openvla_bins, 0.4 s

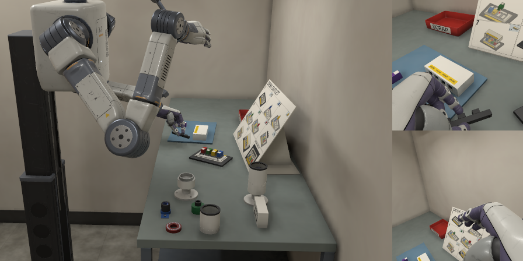R -33 -273 1351, -21 33 92, 85 -41 33, 96, tips 15 -12 123, 21 106 124, 4 106 125, -13 107 122, -28 104 102. L -68 8 1838, 39 92 2, -59 27 -76, 5, tips 15 -33 124, 16 -62 125, 7 -44 67, -10 -42 59, -21 -41 54. Base. Camera 700, 2 -94 -34

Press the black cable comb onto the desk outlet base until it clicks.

128 128 128 128 128 128 255 128 128 128 128 128 128 128 128 128 128 128 128 128 128 128 129 147 111 129 135 131 0 128 127 128 128 128 128 128 128 128 128 128 129 128 128 128 128 128 128
